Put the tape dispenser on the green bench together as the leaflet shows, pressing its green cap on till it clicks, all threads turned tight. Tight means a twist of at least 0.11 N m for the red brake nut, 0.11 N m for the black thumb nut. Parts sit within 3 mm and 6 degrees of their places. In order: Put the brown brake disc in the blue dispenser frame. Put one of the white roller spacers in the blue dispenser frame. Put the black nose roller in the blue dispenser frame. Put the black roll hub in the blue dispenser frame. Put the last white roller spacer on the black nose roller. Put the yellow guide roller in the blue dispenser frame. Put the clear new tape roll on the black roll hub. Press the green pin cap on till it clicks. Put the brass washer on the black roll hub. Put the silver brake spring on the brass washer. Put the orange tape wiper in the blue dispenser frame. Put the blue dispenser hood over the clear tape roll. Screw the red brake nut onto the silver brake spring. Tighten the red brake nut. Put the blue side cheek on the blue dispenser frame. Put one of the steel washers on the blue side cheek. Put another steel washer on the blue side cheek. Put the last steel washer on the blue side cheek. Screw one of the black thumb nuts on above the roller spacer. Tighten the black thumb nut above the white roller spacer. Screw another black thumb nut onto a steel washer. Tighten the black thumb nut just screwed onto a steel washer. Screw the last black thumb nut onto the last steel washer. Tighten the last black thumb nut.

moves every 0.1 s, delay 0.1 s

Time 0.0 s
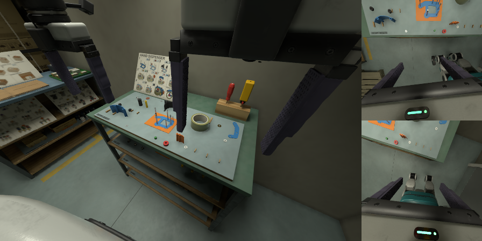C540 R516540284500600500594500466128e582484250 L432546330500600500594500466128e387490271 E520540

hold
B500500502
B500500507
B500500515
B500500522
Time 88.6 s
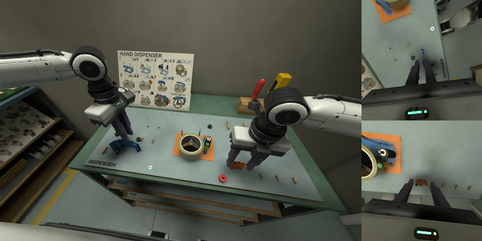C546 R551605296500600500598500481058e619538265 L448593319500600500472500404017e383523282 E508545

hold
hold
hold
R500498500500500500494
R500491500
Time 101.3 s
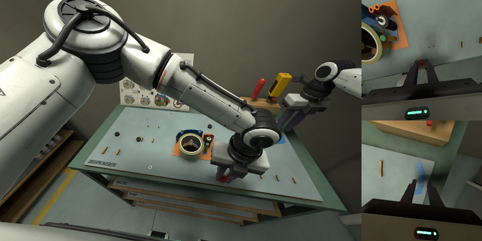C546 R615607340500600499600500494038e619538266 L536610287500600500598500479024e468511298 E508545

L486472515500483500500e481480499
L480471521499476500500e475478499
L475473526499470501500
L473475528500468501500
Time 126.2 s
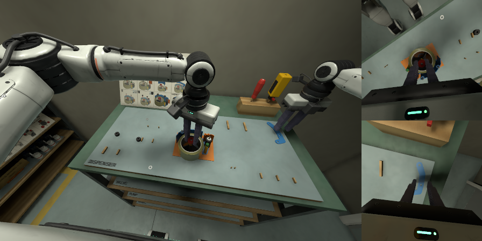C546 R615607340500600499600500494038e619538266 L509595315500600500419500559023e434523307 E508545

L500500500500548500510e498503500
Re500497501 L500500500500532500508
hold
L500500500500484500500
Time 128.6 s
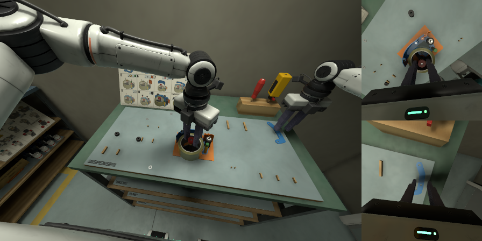C546 R615606340500600499600500494038e619538266 L509595315499600500580501440031e437511304 E508545

L500499500500450500500
L500500499500449500500e503489495
L500500500500449500500
L500500500500450500500
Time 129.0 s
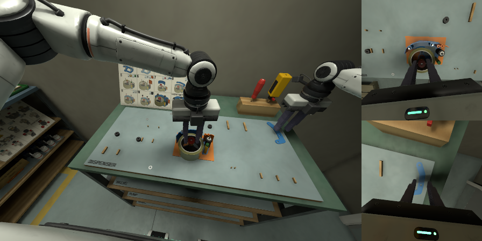C546 R615607340500600499600500494038e619538266 L509595315499600500597501523031e439505302 E508545

L500500500500449499500e504488494
L500500500500449499500
L500499500500453500483
L500500500500468500500
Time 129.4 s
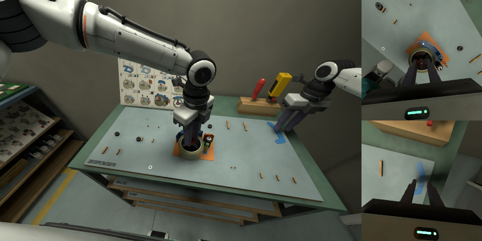C546 R615606340500600499600500494038e619538266 L509595315500600500555500584031e441500299 E508545

L500500500500485500500
L500500500500495500500
hold
hold
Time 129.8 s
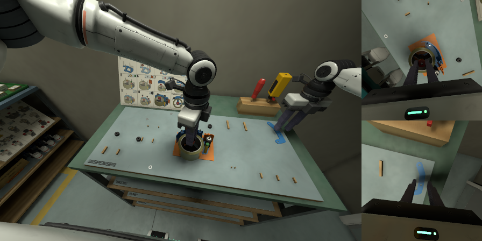C546 R615606340500600499600500494038e619538266 L509595315500600500543500590023e441499299 E508545

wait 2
L500500500500522500500e499502502
L500500500500544500500
L500500500500551500500
L500500500500551500500e495511505
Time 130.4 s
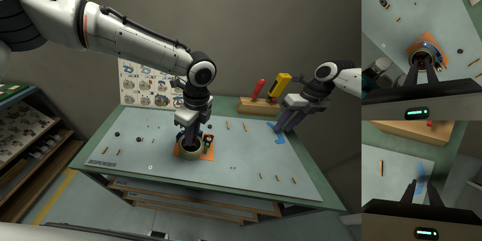C546 R615607340500600499600500494038e619538266 L509595315500600500577500564023e439503301 E508545

L500500500500551500500
L500500500500551500500
L500500500500551500500e497510504
L500500500500551500500
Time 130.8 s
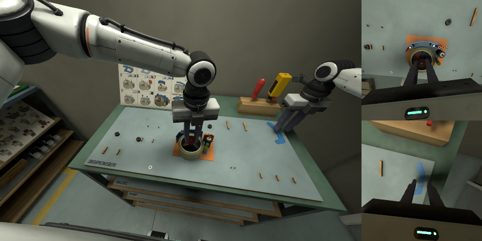C546 R615607340500600499600500494038e619538266 L509595315500600500600500501023e438507303 E508545

L500500501500552500500
L500500501500552500500e498508503
L500500501500551500500
L500500500500551500500
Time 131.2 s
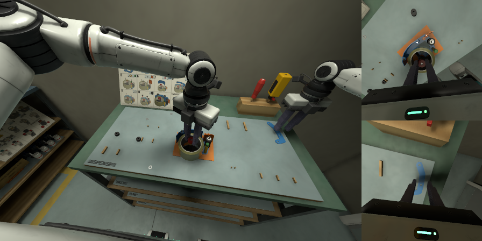C546 R615606340500600499600500494038e619538266 L509595315500600500564500423023e436512305 E508545

L500500500500551500500e499509503
L500500500501551500500
L500500500501551500500e499507502
L500500501500551500500
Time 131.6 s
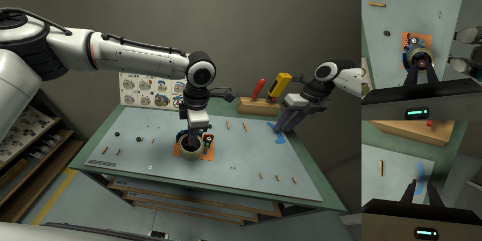C546 R615607340500600499600500494038e619538266 L509595315500600500501500400023e435516306 E508545

L500500501500552500500e497505501
L500500501500552500500
L500500501500552500500
L500500501501552500500e497505501
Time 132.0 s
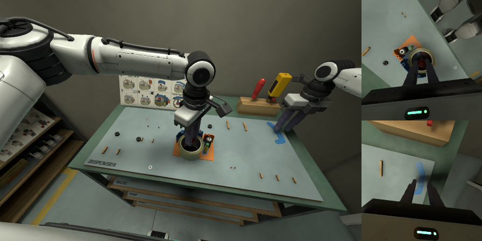C546 R615606340500600499600500494038e619538266 L509595315500600500431500428025e435518306 E508545

L501501500501552499500
L501501499500553500500
L500501500500552500500e499505501
L500501500500549500500
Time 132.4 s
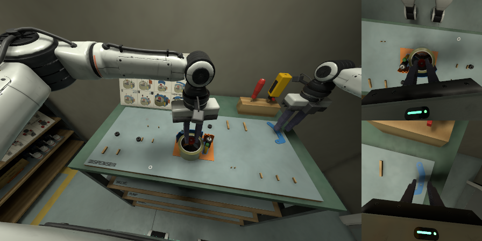C546 R615606340500600499600500494038e619538266 L509595315500600500400500508026e434522307 E508545

L500501499500535500500
L500500499500518500500
L500500500500508500500
L500500500500503500500
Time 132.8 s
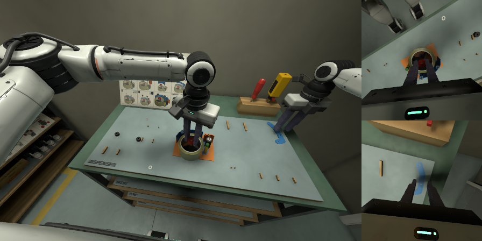C546 R615607340500600499600500494038e619538266 L509595315500600500413500550023e434523307 E508545

L500500500500501500500
L500500500500501500500
hold
hold
R500504500500500500493 L500500500500501500510
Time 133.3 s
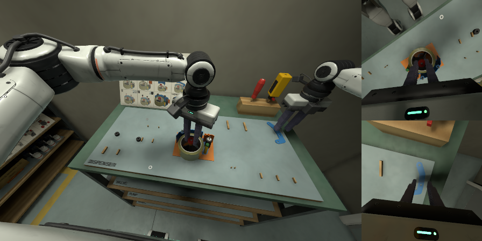C546 R615607340500600499600500494038e619538266 L509595315500600500414500552023e434523307 E508545

R499509501500499500490
R499513501
R500514501
R500510501
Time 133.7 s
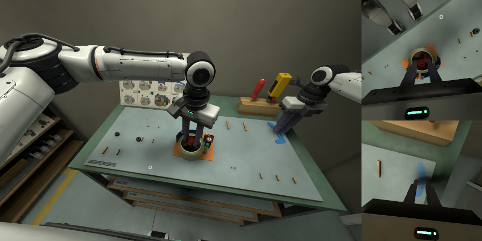C546 R614612340500600499600500495028e618540266 L509595315500600500415500552033e434523307 E508545

R500505500500500500488
R500502500
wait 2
R501502500500500500494 L500499500
L500493501
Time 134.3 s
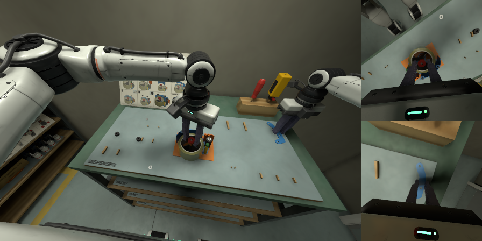C546 R614613341500600499600500495021e618540266 L509595315500600500415500552033e434523307 E508545

L500487502500498500500
L499482505500492500500
L497480509500486500497
L494487514500478500500e495489497
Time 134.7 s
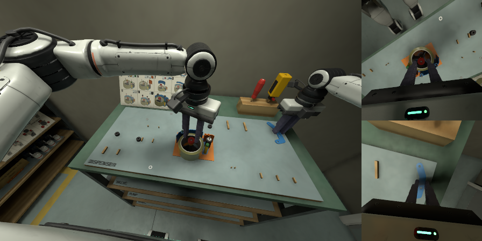C546 R614613341500600499600500495021e618540266 L509590316500600500412500548033e434521307 E508545

L492495518500472500500e496493498
L492500521500469500500e496497499
L492502522500468500500e497500500
L492504522500467500500e497500500
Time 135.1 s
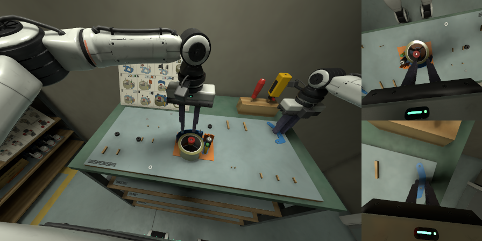C546 R614613341500600499600500495021e618540266 L505586325500600500400500503030e432518306 E508545

R500500500 L492505521500467500500e498500500
R500492500 L492505521500468500500
R497482499500498500500 L492505521500468500500
R483475498500493500500 L492506521501468500500
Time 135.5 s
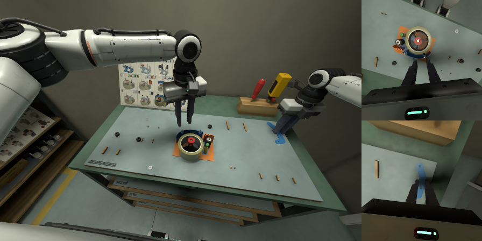C546 R614612340500600499600500495021e618540266 L502589333500600500408500460030e431519306 E508545

R469475497500487500500 L491508521501468500500e502502501
R457480496500482500500 L491509521500467500500e502500500
R450486495500479500500 L492509521500467500500
R447488494499478500500e492493509 L492509521501468501500e502503500
